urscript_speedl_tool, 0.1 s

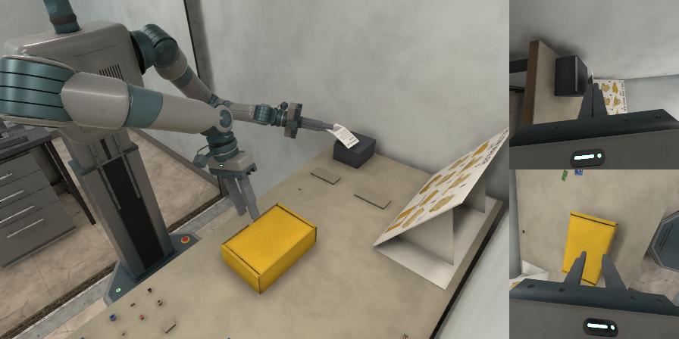R -62 572 586, 22 95 -22, -73 31 61, 38. L 238 589 1024, 95 16 -26, 15 -99 -4, 0. Base. Camera 715, -5 60 80, 100 8 0

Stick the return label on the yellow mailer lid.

speedl(in_tool([0.032, -0.085, 0.000, -0.30, -0.12, -0.61]), a=5) # right
rq_move(209) # right
speedl(in_tool([-0.263, -0.013, -0.068, -0.02, -0.04, 0.00]), a=5) # left
rq_move(255) # left
set_base([0.000, 0.000, 0.00])
